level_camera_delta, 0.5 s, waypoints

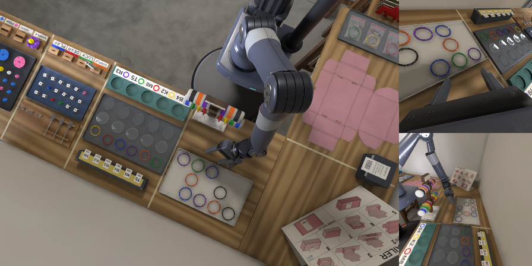R 58 1022 -30, -68 71 -19, -66 -47 58, 72. Base. Camera 1108, -1 100 7, 100 1 0

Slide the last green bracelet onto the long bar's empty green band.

R429535451453534469500
